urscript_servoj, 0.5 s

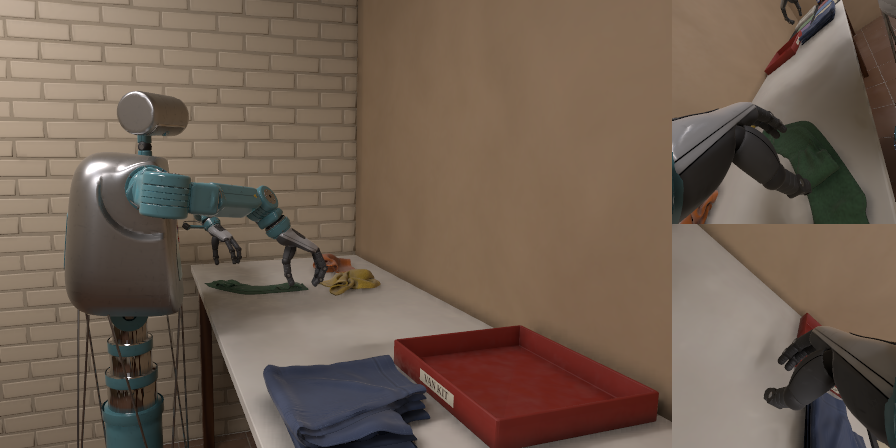R joints 59 96 -60 135 54 -62 63, 399 -395 183, 0 0 -100, 98 -21 0, 42, tips 16 19 124, 21 75 125, 4 75 125. L joints 89 96 -112 124 116 -28 -57, 345 316 97, 10 -14 -98, -54 82 -18, 80, tips 15 1 124, 21 -94 125, 4 -94 125. Torso joints 324. Base. Camera -40 -1695 520, 37 92 -14, 93 -37 1
servoj([1.0247, 1.6721, -1.0464, 2.3561, 0.9423, -1.0797, 1.1035]) # right
rq_move(144) # right
set_thumb([0.016, 0.019, 0.124]) # right
set_index([0.021, 0.075, 0.125]) # right
set_middle([0.004, 0.075, 0.125]) # right
servoj([1.5505, 1.6797, -1.9466, 2.1590, 2.0216, -0.4874, -0.9942]) # left
rq_move(43) # left
set_thumb([0.015, 0.001, 0.124]) # left
set_index([0.021, -0.094, 0.125]) # left
set_middle([0.004, -0.094, 0.125]) # left
set_torso([0.324])
set_base([0.000, 0.000, 0.0000])

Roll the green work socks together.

rq_move(143) # right
set_thumb([0.015, 0.019, 0.124]) # right
set_middle([0.004, 0.076, 0.125]) # right
servoj([1.5419, 1.7085, -1.9429, 2.1512, 2.0196, -0.5247, -1.0153]) # left
rq_move(112) # left
set_thumb([0.015, -0.014, 0.124]) # left
set_index([0.021, -0.080, 0.125]) # left
set_middle([0.004, -0.081, 0.125]) # left
